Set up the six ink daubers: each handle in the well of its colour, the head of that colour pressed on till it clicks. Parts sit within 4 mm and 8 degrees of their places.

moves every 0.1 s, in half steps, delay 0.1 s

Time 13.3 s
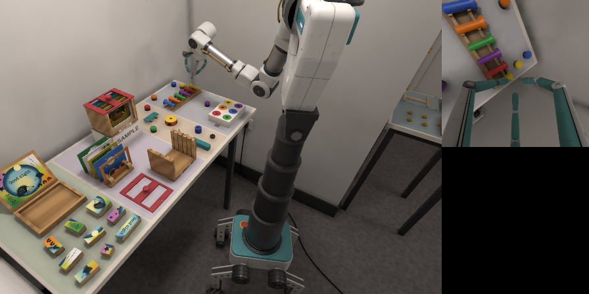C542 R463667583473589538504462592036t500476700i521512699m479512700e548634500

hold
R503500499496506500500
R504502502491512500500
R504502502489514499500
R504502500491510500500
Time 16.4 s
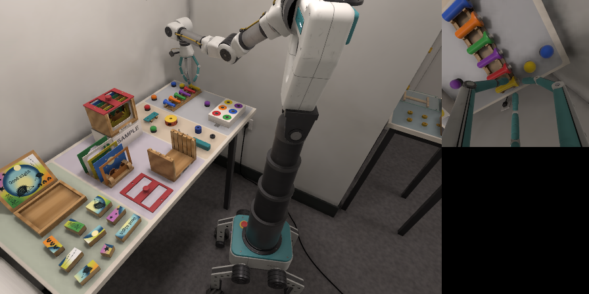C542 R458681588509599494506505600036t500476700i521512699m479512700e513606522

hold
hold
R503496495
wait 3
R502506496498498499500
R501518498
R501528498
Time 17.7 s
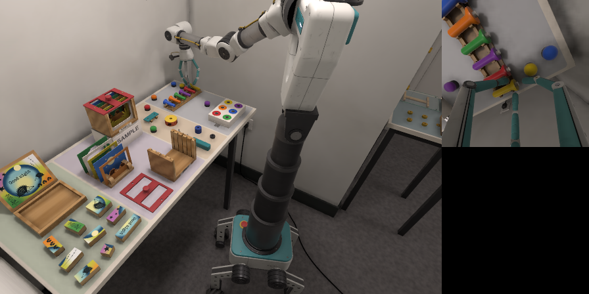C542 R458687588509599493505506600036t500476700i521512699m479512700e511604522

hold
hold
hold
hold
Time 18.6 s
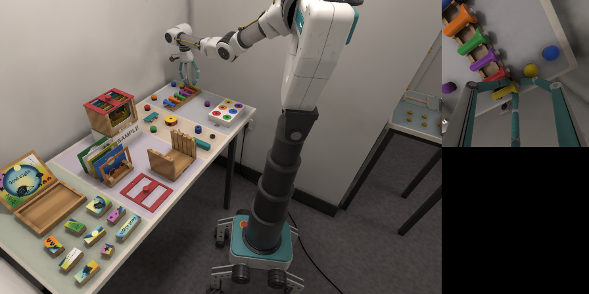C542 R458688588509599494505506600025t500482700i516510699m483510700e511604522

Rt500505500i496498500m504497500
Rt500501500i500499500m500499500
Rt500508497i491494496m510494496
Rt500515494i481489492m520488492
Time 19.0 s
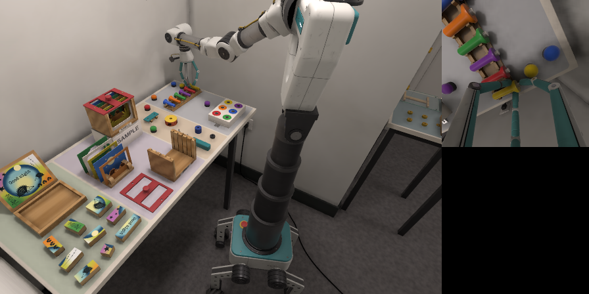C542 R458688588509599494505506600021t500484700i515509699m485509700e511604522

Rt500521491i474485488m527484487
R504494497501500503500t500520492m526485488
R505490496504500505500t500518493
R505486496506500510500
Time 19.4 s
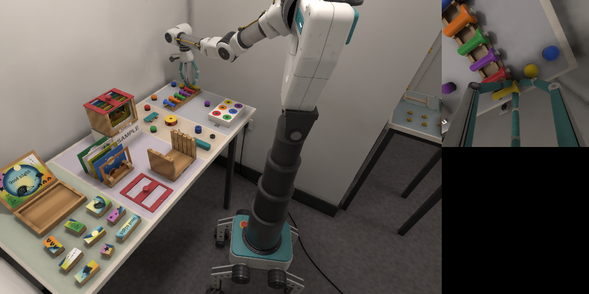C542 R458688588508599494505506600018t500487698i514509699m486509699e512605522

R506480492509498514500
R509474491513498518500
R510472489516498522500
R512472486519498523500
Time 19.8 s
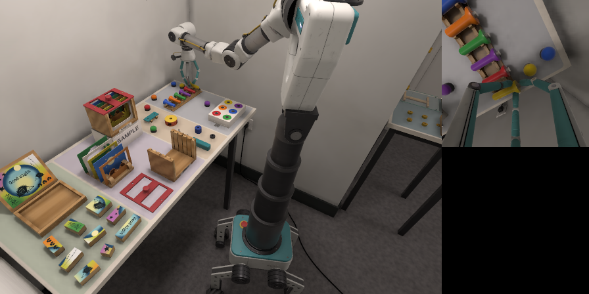C542 R458685588499600501504499600018t500487698i514509699m486509699e520614518

R513474484523498525500
R515476479529496526500
R519480476533496528500
R522484471537496528500e599564434
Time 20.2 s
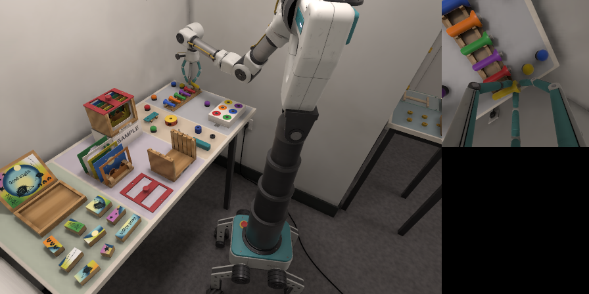C542 R459682587487598513503488599018t500487698i514509699m486509699e529623512

R524488467540496527500
R526492462543496526500
R533494458543496526500
R540496453540496527500
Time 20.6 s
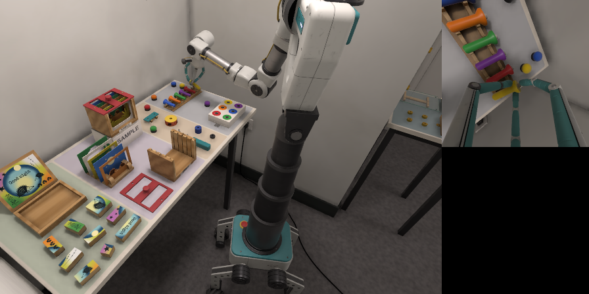C542 R462680582470588536505464593018t500487698i514509699m486509699e550635496

R549492449538498531500
R559488442534498535500
R568484438530500538500t500517494i474484488m526486488
R579478435525500540500
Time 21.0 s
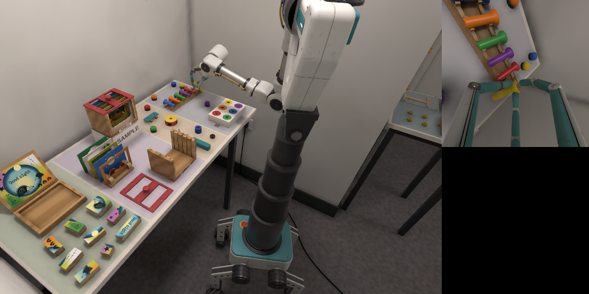C542 R469678575454573551512448585018t500487698i514509699m487509699e570640478

R584476433521500542500
R587474435517500542500
R587474437515498541500
R586472438512496538500
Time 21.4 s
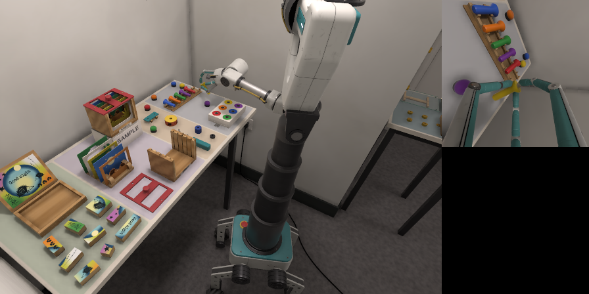C542 R482673565440555557525445579018t500487698i514508699m487509699e588636457

R583472439510492537500
R581472443509490536500
R582472445509490534500i473485488
R579472446508488533500
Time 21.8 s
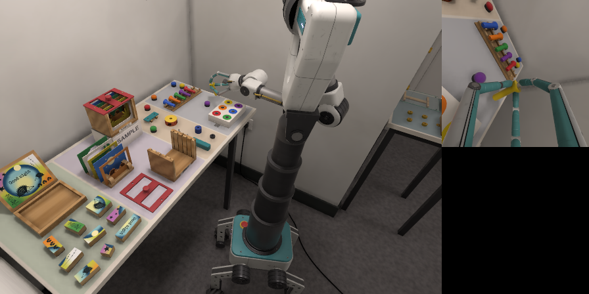C542 R494668556428539557532446578018t500487698i514508699m487509699e607627447

R576472449509486531500
R571476453508484529500
R567482458508484529500
R559488460507486526500
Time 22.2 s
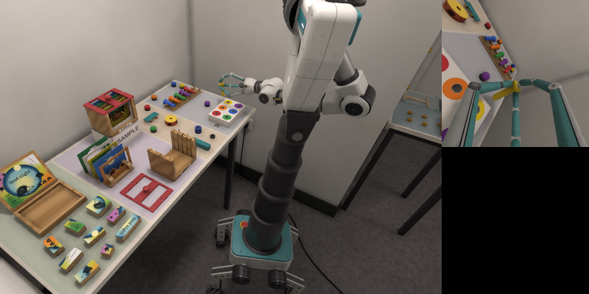C542 R506663548418524552535448578018t500487698i514509699m487509699e625614449

R551492466507488526500e554452535
R540500471508490524500e533470528
R530506477508492520500e516486526
R517510484508494515500e506498523
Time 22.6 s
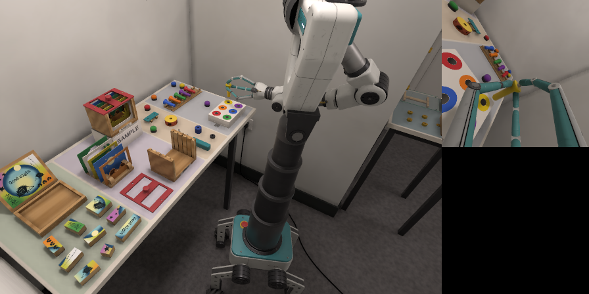C542 R513662543413511548537450578018t500487698i514509699m487509699e632607453

R509510491507496513500e499504520
R503510495e497508514
Ri472486487e495506511
hold
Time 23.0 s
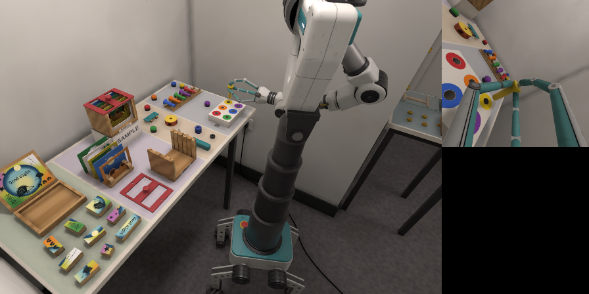C542 R515663542412504547539450578018t500487698i514509699m487509699e632608455

hold
Rt500516495i473485488
hold
Rm527487488
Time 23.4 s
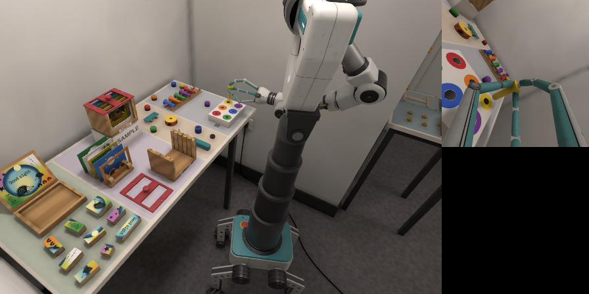C542 R515663542412504547539450578018t500486698i514509699m486508699e632608455

hold
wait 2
R496500498
R494502499
hold
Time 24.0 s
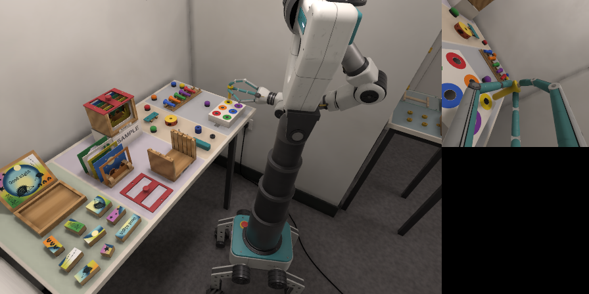C542 R514664542412504547539450578018t500486698i514509699m487509699e632608455

R496500500
hold
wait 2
R495500502
R492504503503500499500
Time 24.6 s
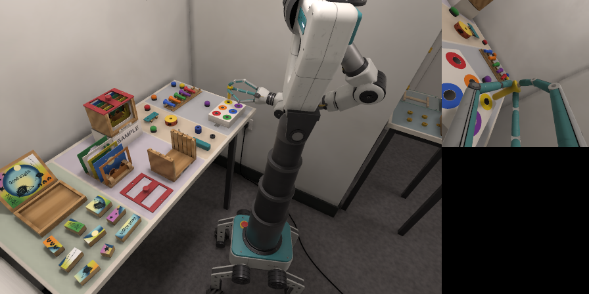C542 R514664542412504547539450578018t500486698i514509699m487509699e631608455

R492508503
R495510502
R498512499
R498514499
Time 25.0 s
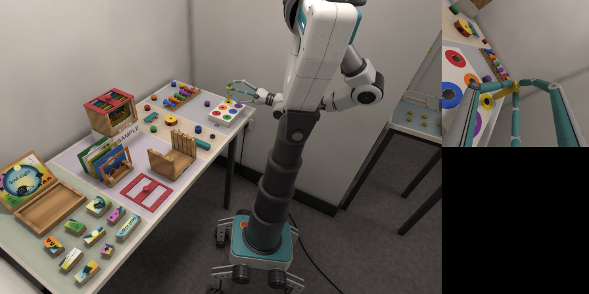C542 R513666543412504547538449577018t500486698i514509699m487509699e630610456

R499514497i472485487m527488488
R496512498
R496512498
R498512499
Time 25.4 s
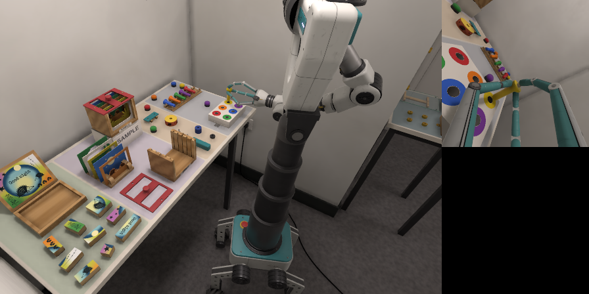C542 R513668543412504547538449577018t500487698i514509699m487509699e629611457

R499512497
R499512497
R497512496
R498514499
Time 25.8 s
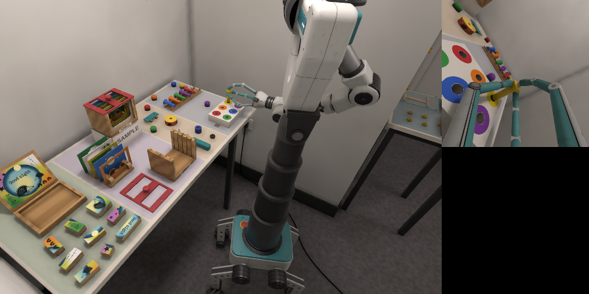C542 R513670543412504547538449577018t500487698i514509699m487509699e629612457

R498514499
R498512499
R498512499
R498512499
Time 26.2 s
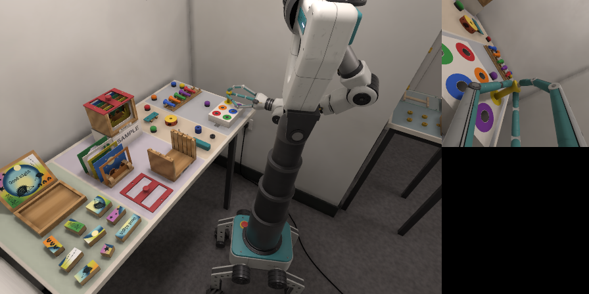C542 R513673543412504547538449577018t500487698i514509699m487509699e628613458

R498514499
R496512498
R496512498
R498512499
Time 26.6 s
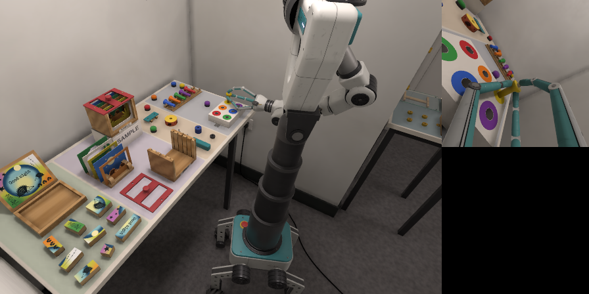C542 R513675543412504547538449577018t500487698i514509699m487509699e627614459

R498512499
R498512499
hold
hold
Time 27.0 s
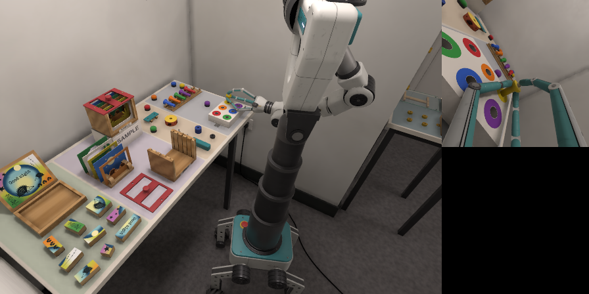C542 R513677543412504547538449577018t500487698i514509699m487509699e626614459

hold
R499500497t500511497i480490492m520492493
R502500496t500503499i494497498m506498498
Rt500499500i501500500m499500500
R505498494t500499500i501501500m499500500
R517486489499500497500t500498500i501501500m499501500
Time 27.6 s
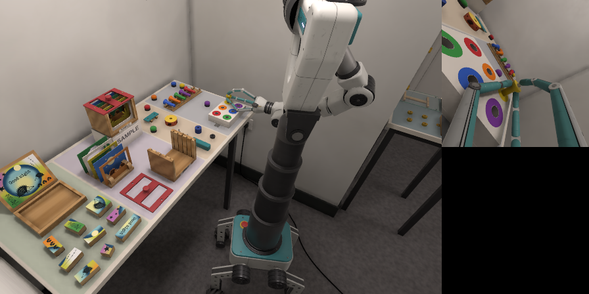C542 R513677543412504547538450577021t500485699i515510699m485510699e626614459

R527474482496500491500t500497500i501501500m499501500
R526460484492502485500t500493500i505503500m495503500
R515452488489502478500t500493500i505502500m495502500
R496452495486502475500
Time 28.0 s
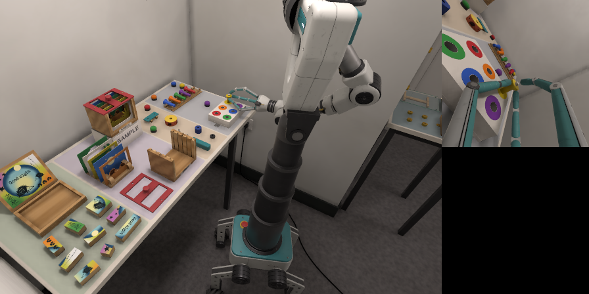C542 R517674541412510547536450579030t500480699i519512699m482512699e632608455

R477458502486502475500t500498500
R456466511488504476500
R439476518490506477500
R418482523492506480500
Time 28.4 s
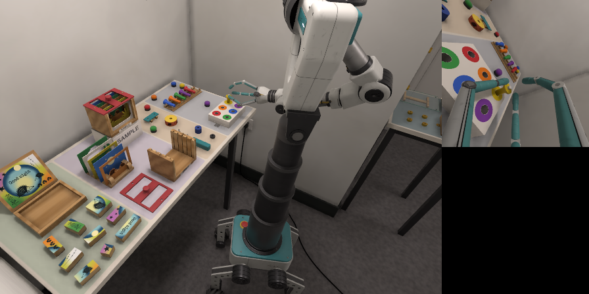C542 R514669541416526547530451582035t500476699i521512699m479512699e632607451

R405488528492506480500
R392494530494506481500
R387498532493506478500
R385504531491504478500
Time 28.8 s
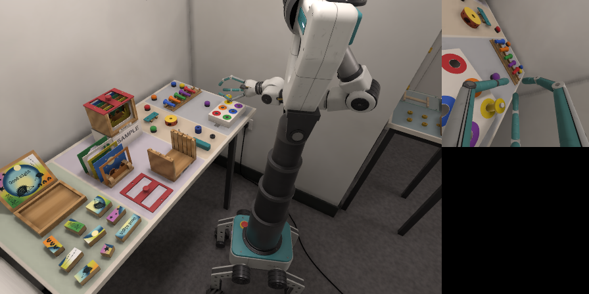C542 R499668546421537548528451583035t500476699i521512699m479512699e619619451

R386508529489504474500t500499500
R390512527487502473500
R392514526485500472500
R394518522482498470500e393552595
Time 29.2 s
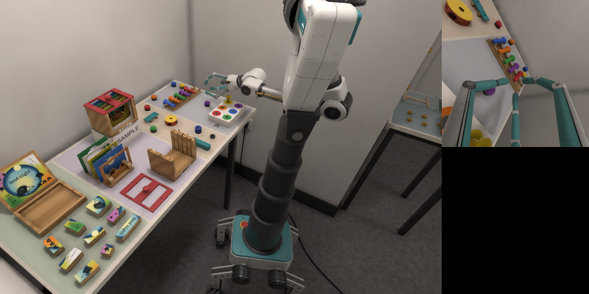C542 R484670550426548547524453585036t500476699i521512699m479512699e606629456

R395520520480498469500e390544605
R398520519479498467500
R399518518477498466500
R401514514474498462500
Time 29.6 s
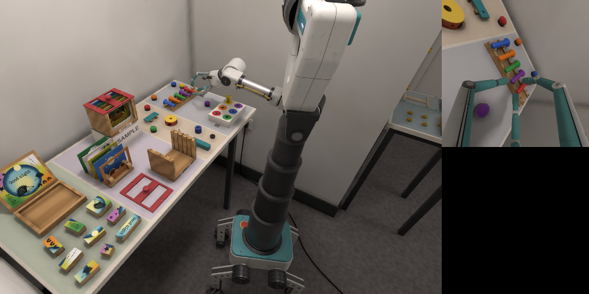C542 R467675554435564541515459590036t500475699i521512699m479512699e588637471

R402508511473498461500
R407498506473500461500
R411490502471502460500
R418482498471504460500
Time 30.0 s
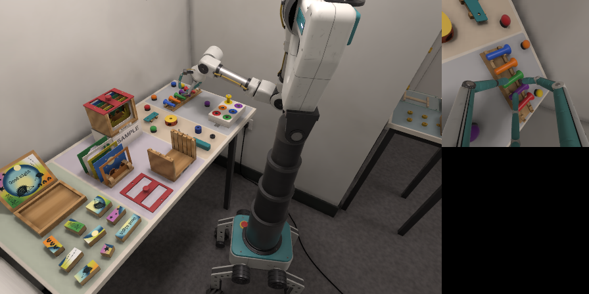C542 R450678555452583528506471595036t500475699i521512699m479512699e558638490

R426478496472506459500
R438480493472506459500
R449486494474506459500
R459496497474506459500
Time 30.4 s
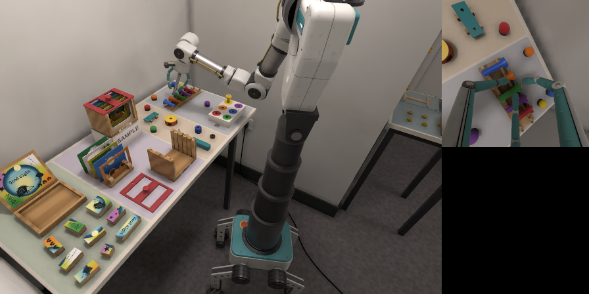C542 R439677554474595515504485599036t500475699i521512699m479512699e532630499

R466504496474504462500
R476508499478504464500
R483512498482502470500
R491512500485502477500
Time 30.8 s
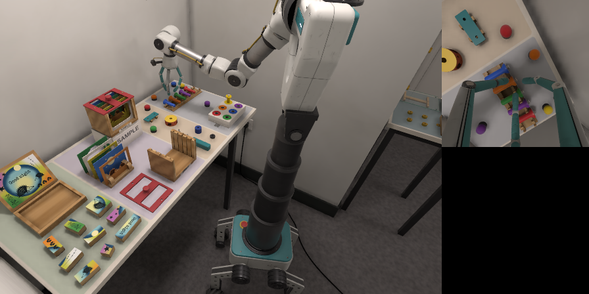C542 R435678553493600504505497600036t500475699i521512699m479512699e518622503

R496510500489502481500
R498508499493502487500
R501506498496502491500
R502502496496500494500
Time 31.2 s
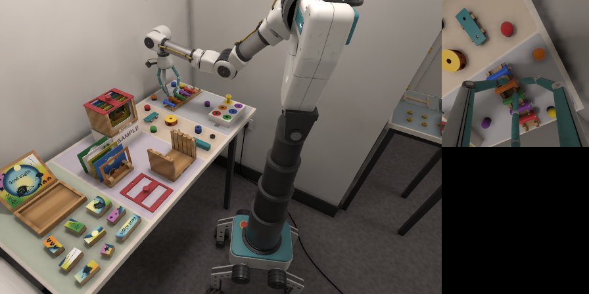C542 R435681553506600496506504600036t500475699i521512699m479512699e507614506

R501500498
hold
hold
hold
